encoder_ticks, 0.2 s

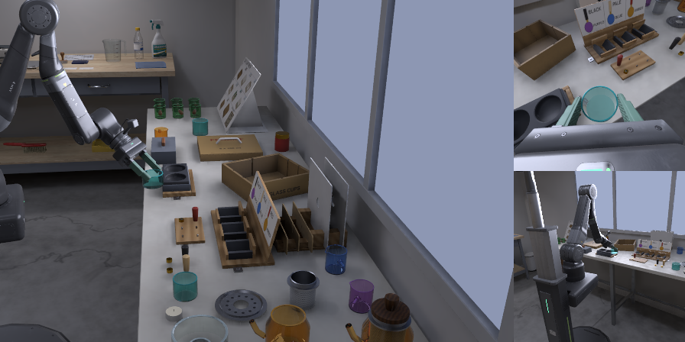R joints 6 38 119 -130 31 -23, 560 -95 113, 59 -45 -66, -61 -79 0, 65. Torso joints 485. Base. Camera 265 -1734 784, 34 86 -37, 93 -36 2
2111,2483,3405,567,2402,1789,65,485,0,0,2048

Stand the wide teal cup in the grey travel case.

2087,2469,3393,632,2394,1739,61,485,0,0,2048
